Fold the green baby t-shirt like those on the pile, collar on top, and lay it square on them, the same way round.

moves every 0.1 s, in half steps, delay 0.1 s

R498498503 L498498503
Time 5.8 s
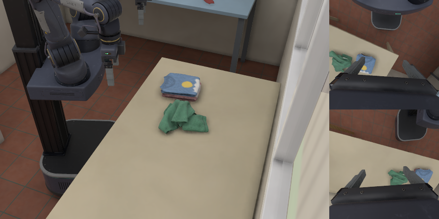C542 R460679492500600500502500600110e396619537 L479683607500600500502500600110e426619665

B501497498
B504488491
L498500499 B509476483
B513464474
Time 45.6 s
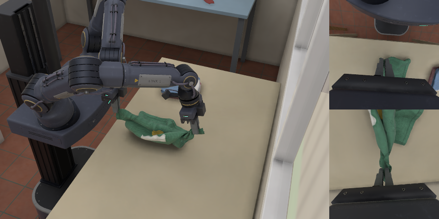C542 R532725467522597492536500593004e447649450 L458725495500600500536500593004e458624563

R481538455501500506500e495522469 L479538453
R481536455501500506500 L479538453
R480536452501500506500 L480538452
R479536453501500506500 L480538452
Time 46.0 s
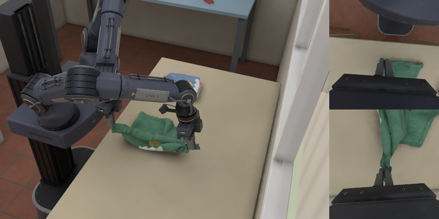C542 R528734457517598493536501593004e445653445 L454734485500600500536500593004e458629550

R479538453504500505500 L480536452
R481536455504500505500 L481536455
R482534453501500506500 L481534455
R482532456501500506500 L479534456
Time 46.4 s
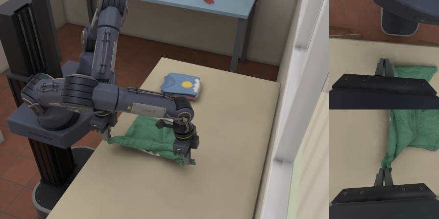C542 R524742447513599495536500593004e444656439 L450742475500600500536500593004e456636539

R483530459 L481530460
R483526461500500503500 L484528464
R484522467499500504500 L486522468
R488520472 L488520472
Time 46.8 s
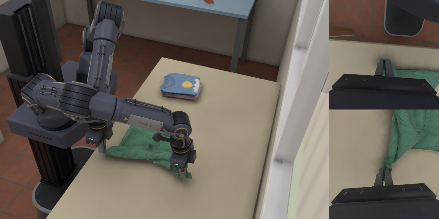C542 R521748438510599496536500593004e442660436 L447749466500600500536500593004e454643529

R491516479500500503500 L491516479
R490510486e498518486 L493512485
R495504494e495512489 L496504492
R498500499500500500500e501506496
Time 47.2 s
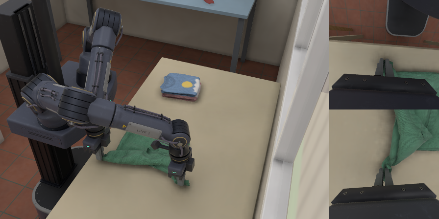C542 R519752433508600497536500593004e442663433 L445752461500600500536500593004e452647525

hold
hold
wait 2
L499498504
hold
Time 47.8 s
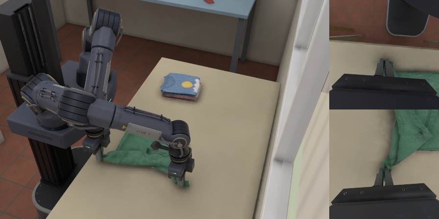C542 R519752433508600497536500593004e442663433 L445752461500600500536500593004e452647524

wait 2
R499498502500500500508 L500498503500500500508
hold
L499498502
hold
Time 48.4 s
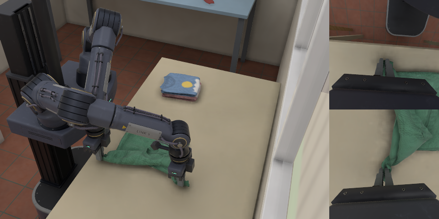C542 R519752433508600497536500593004e442664433 L445752461500600500536500593012e453647525

hold
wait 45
R498496503500500500517 L499498502500500500517
hold
R499496502500500500528 L498496503500500500528
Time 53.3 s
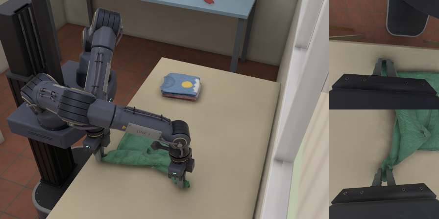C542 R519752433508600497536500593012e442663433 L445752461500600500536500593012e452647524

R499496502 L499494504
R499490502500500500512 L500490503500500500516
R499480502 L500482503500502500500
R497468500500502500500 L499470504
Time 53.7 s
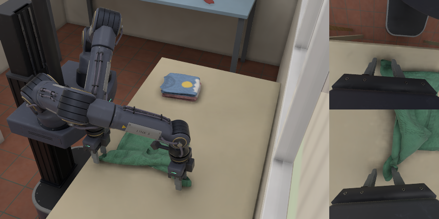C542 R519751433508600497536500593043e441663433 L445751461500600500536500593042e453647525

R496456499500504500500 L501458508500504500500
R493446500500506500500 L503448510500504500503
R491442499500506503500 L504444512500506500500
R490446498500506503503 L505446513500506500500
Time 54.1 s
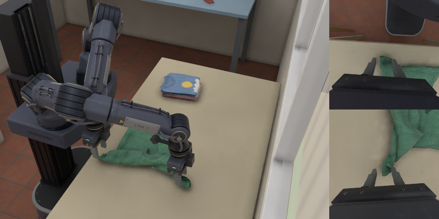C542 R518743432508600497538500592043e439659434 L446743462500600500538500593045e453643528

R491452496502506501500 L505452513500506500500
R488460496502508501504 L509460516500508500500
R482466495502510501500 L513466524500510500500
R483478496500508503500 L513476524500508500500
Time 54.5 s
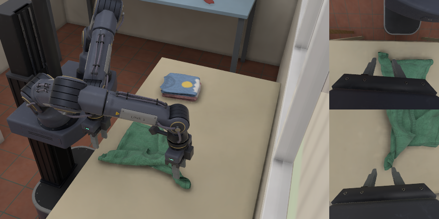C542 R516733431507600498543499590043e437654435 L447733465500600500543500591045e454638534

R490488498 L507488515500504500500
R499496502500502500500
R499500502
hold
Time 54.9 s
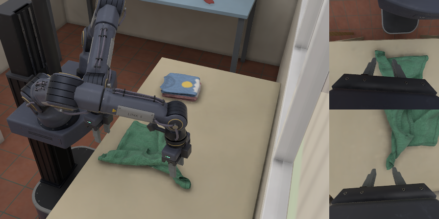C542 R514730430506600498546499589047e435653435 L449730468500600500546500589045e455636537

R498498503
hold
hold
hold
R482488497500508500500 L514488525500508500503
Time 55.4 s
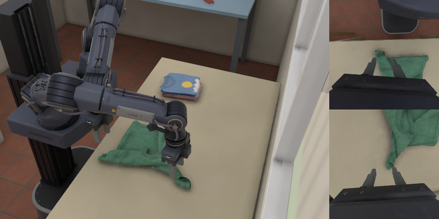C542 R514730430506600498546499589047e435653435 L449730468500600500546500589045e455636537

R464478492502516501503 L529476545500516500500
R451474490502522504500 L541470560498522499500
R444476490502524504500e459478496 L547474565500526500504
R439478489502526504500 L552476568500526500500
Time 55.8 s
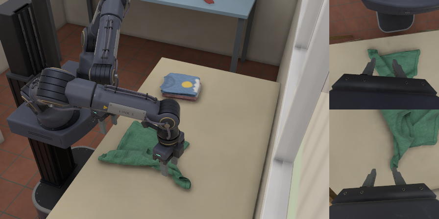C542 R507726428504600498557499582049e430649435 L455726477500600500556500583049e458632545

R438478491502528504500 L555478568500528500500
R436480494502530504500 L556478566500528500500
R435482496500530503500 L556482563502530501500
R436486497500530503500 L553484554500530500500
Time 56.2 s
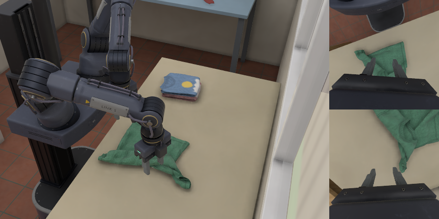C542 R494722426501600499572500569050e420642436 L467721490500600499572501569049e464628559

R438488501502530501500 L554488545501530498500
R442492506502528501500 L549490532501528498500
R449494513502526501500 L542494517500526500500
R453496521500526503500 L543498505500526500500
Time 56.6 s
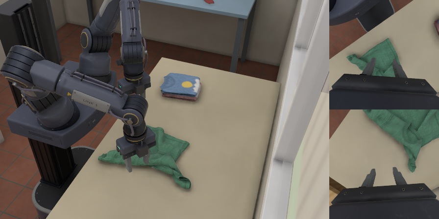C542 R482721426501600500585500552050e410635439 L478719498500600500585500552049e468627568

R458498532499524502500 L545500495500526500500e531520497
R463500545500524500500 L550502488500526500500
R466502559500526500500 L556506486500526500500
R467504572500528500500 L560508484500528500500
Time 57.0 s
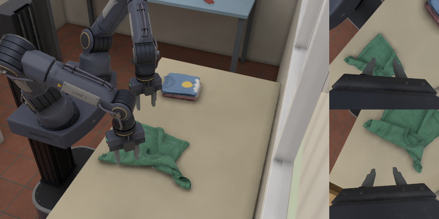C542 R473721433500600500593500535050e403630445 L488720497500600500594500535049e474631569

R471506580500526500500 L564508482500528500500
R475506585500526500500 L567508481498526499500
R476506590500526500500 L567510481498526499500
R481508594502526501500e496492512 L565512480498526499500
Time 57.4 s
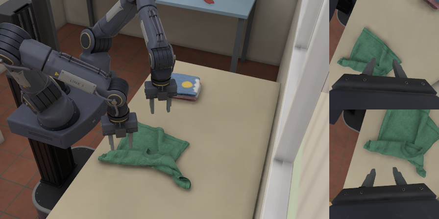C542 R467722450500600499599500517050e399626451 L502722492499600500599501516049e481637565

R485510595502526501500e505496506 L563512480501526498500
R491510589500524500500e515498503 L557512481501526498500
R494510589500522500500 L550514484500526500500
R499510582501522498500 L542514488498524499500
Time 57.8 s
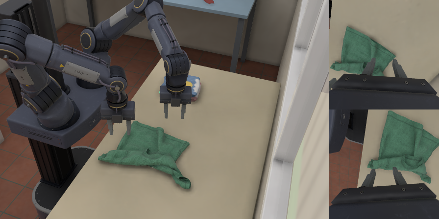C542 R465725469500600499600500499050e400624454 L515724488500600501600500496049e487645559

R506512572501520498500 L532512489498522499500
R509514567502518501500 L522512489498520499500
R512516562502518501500 L517518490500520500500
R517520563500518500500 L514522490500522500500
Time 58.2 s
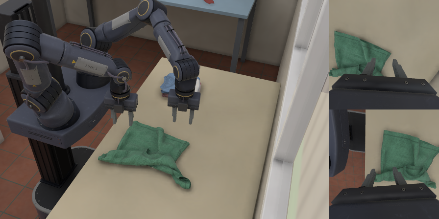C542 R466728484499600500599501485050e407625454 L522728485499600500598500480049e491651556

R517522566501516498500 L512524489500522500500
R517524566501516498500 L511524488498520499500
R517526563500516500500e566518514 L508524486498520499500
R516524558500514500500e562518516 L506524487500518500500
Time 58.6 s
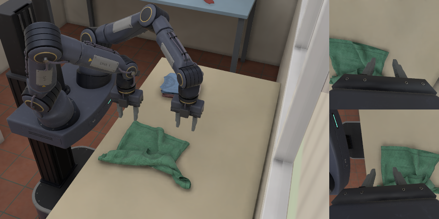C542 R470733497500600500596500473050e420627456 L524733483499600500594500465049e493656553

R513522551500512500500e552516520 L505522489500514500500
R510516539500508500500e538510519 L501516491498512499500
R507512529500506500500e529508515 L502510494500508497500
R503506517e515504506 L500504497501504498500
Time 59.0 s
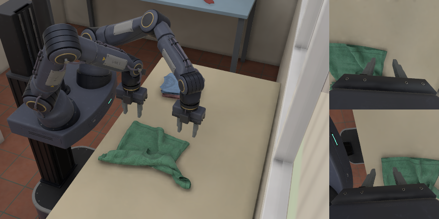C542 R473737507499600500594501465050e431631460 L526737480500600500590500456049e494661550

hold
hold
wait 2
R499508502500500497500 L499508502500504503500
R499518502498500496496 L498518503500506503496
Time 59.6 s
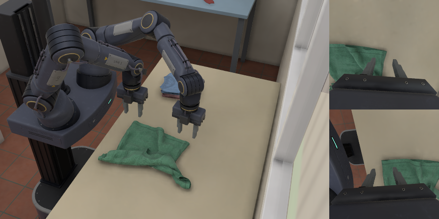C542 R473738508499600500593501464050e433631461 L526738480500600500589500455049e494661549

R498526503498500496500 L499528504502508504500
R498530503499500494494e516502519 L499530504504510505494
R498534503497500493500e517496529 L499534502504512505500
R498534503497500493500e516496536 L499534502502510504500
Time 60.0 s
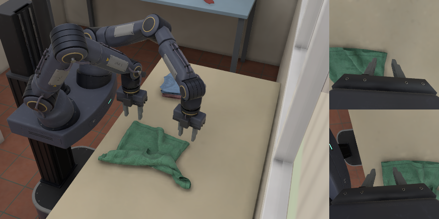C542 R473743508502600499593497464050e435632464 L526743480497600502586504450043e495665548

R496532502e517498531 L498532503502508504500
R497526500500500497500e514502525 L498526503500506503500
R497520500e512502521 L499520502
R499518502498500499500e512502518 L499518502
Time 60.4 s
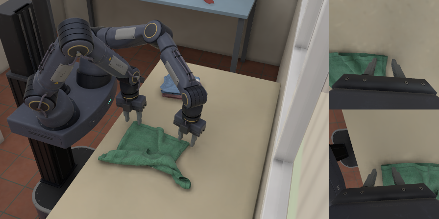C542 R473750508506600498593494464044e439631470 L526750480494600504583507444043e496670546

R500514500e510502517 L499514502
R500512500e509502516 L499512502
R499510502e507500515 L499508502
R499508502e505500513 L497506500
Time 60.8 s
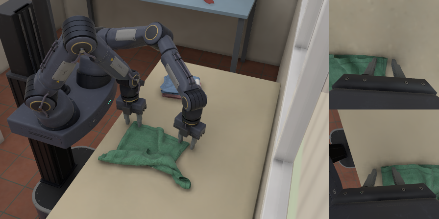C542 R473753508506600497593493464044e440631474 L526753480494600504583507444043e497672546

hold
L497504500
hold
hold
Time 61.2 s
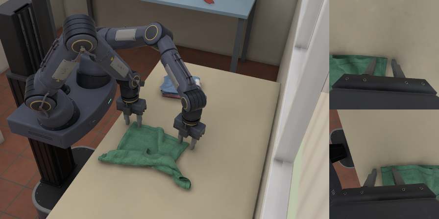C542 R473754508506600497593494464043e441631476 L526754480495600504583506444043e497672546

R500504500501500498494 L496504502502500501494
R503504500501500498489e502498511 L495504504502500501490
R506504499e503496517 L492504504
R506504499498500499484e503498517 L491504506500500503485
R508504499e502500514 L490504508
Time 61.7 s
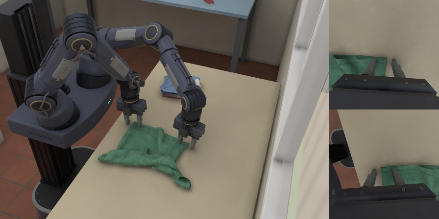C542 R473754508505600498593495465045e441631477 L526754480495600504583506444044e497671546

R510502497498500496489e502500514 L491504506502500501493
R507502497e504498512 L491504506
R504502498500500500493e502500511 L491504506500500500493
R507502497e502500511 L491504506
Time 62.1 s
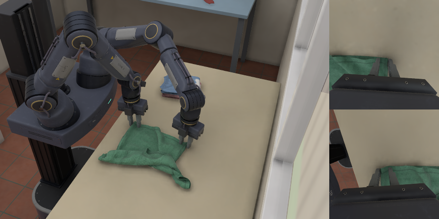C542 R475754508506600497593493465024e440630479 L524754481495600504583507445024e497670547

R504502498500500500497 L494504505500500500496
R504504498 L494504505
R504504498500500500493e503500510 L494504505500500500493
R507504497500500500493e503502510 L491504506500500500494
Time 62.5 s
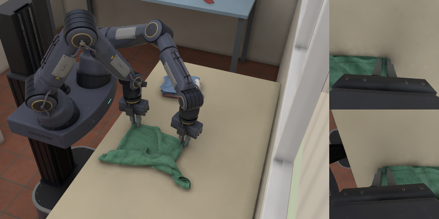C542 R476754507506600498593493465013e440630480 L523754482494600504583507445013e497669548

R504504498e506504502 L492504504500500500495
L494504505
hold
R500504500
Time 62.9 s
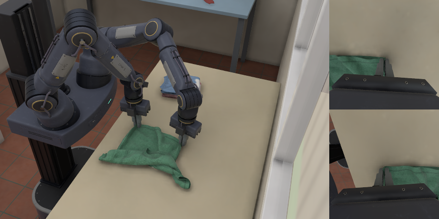C542 R477754507506600498593493465005e440630481 L522754483494600504583507445004e497668548

hold
hold
hold
hold
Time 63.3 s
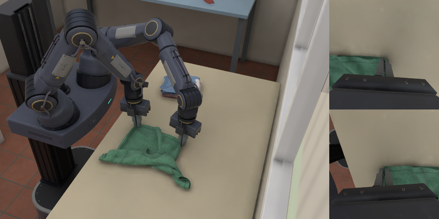C542 R477754507506600498593493465005e440630481 L522754483494600504583507445003e497668548

hold
R498494499 L497494500
R496484495 L498484499500498500500
R496472492500498500500 L497472498498496499500
R494464491499496502500 L497462498498496499500
R494458491499496502500 L498458499498496499500
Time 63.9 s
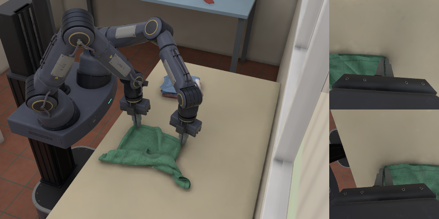C542 R477751506506600498594494465004e438628479 L522751483494600504584507446003e497667549

R494456491502496501500 L500456497498494499500
R495454489502494501500 L500452497498494499500
R495450489499494502500 L500448497500494497500
R494450488499494502500 L500450497500492497500
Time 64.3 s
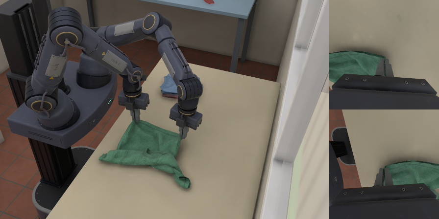C542 R476742504505600498595495469004e430625474 L522742482495600502586505449003e495662550

R494450488500494500500 L500448500498490499500
R495450487500492500500 L500450503498490499500
R495446487499488502500 L501446506500488497500e495482511
R494444484499486502500 L500444507500486497500
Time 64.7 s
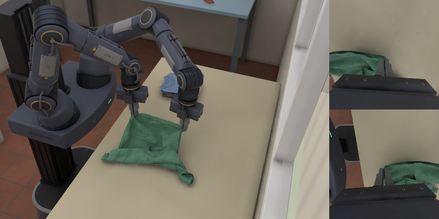C542 R475731501505600498596495473004e421622471 L523731482496600501589504454003e493658551

R495442479500486500500 L503440510500482497500
R495440479498482499500 L505438511500480497500
R496436478497480500500 L505434513500478497500
R497436476499480502500 L504436515500478500500
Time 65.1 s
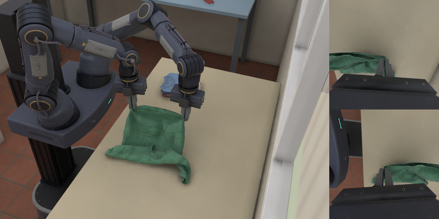C542 R474719496505600498599495484004e411620468 L523719483498600501594502466003e491653553

R497438476499480502500 L504438515500478500500
R499440477497478500500 L506440516500476497500
R498442479497478500500 L505442518500476497500
R499444480500480500500 L505444518500476497500
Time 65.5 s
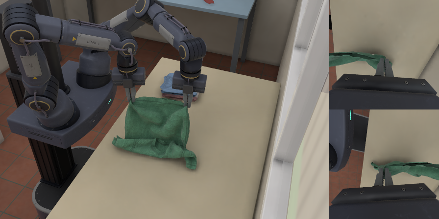C542 R474706491505600498600495500004e403619466 L525706486499600500598501482003e488648555

R503446478500480500500 L503446517500476497500
R504448476497478500500 L503446517500476497500
R506448475497476500500 L502446521500474497500
R508448474498476499500 L503448524498472499500
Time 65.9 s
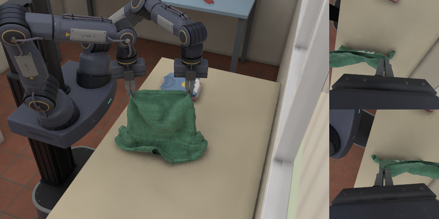C542 R475695486505600498599495515004e399619465 L526695489501600500600499499003e485644556

R510450475498476499500 L503450524498472499500
R513452478497476500500 L502452521498474499500
R514454476497476500500 L502454521498472496500
R516458477498476499500 L502458521498472496500
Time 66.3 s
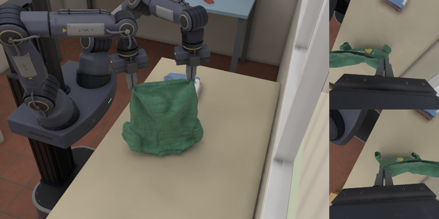C542 R477684481506600498594495533004e398619465 L527684494502600499598498519003e483641558

R518460478498476499500 L500460522498472496500
R519464479496474499500 L501462520498472496500
R522466479496474499500 L501464520497472498500
R523466477497474498500 L501466520497472498500
